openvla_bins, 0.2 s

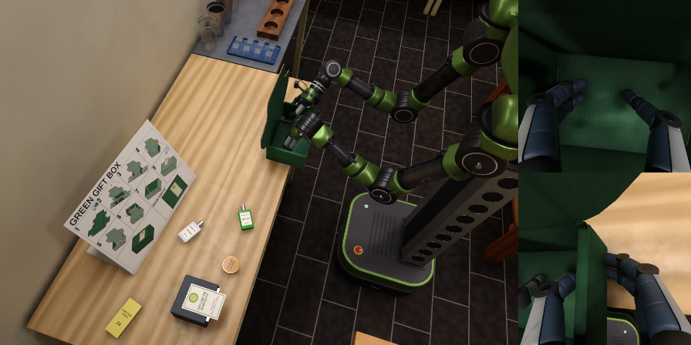R 137 -258 1571, -59 44 68, 21 -73 65, 10, tips 0 -22 143, 12 5 145, -12 6 145. L 110 -120 1494, -38 44 82, 30 -78 56, 50, tips 0 34 145, 12 -33 147, -12 -34 146. Base. Camera 2089, 3 -52 -85

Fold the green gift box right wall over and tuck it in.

128 127 127 128 127 128 0 128 129 128 128 126 127 128 126 127 128 128 128 128 128 128 133 128 128 128 128 128 128 128 129 128 128 128 128
